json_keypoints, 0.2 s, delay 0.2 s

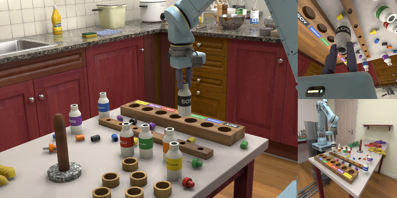R 540 -143 195, 0 0 -100, 24 97 0, 22. Camera -103 737 506, 63 -71 -31, -76 -65 -3
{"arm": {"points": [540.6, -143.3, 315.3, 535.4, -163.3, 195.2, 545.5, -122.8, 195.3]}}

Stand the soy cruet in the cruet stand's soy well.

{"arm": {"points": [485.2, -213.5, 294.1, 482.0, -223.5, 174.1, 488.1, -204.4, 174.0]}}
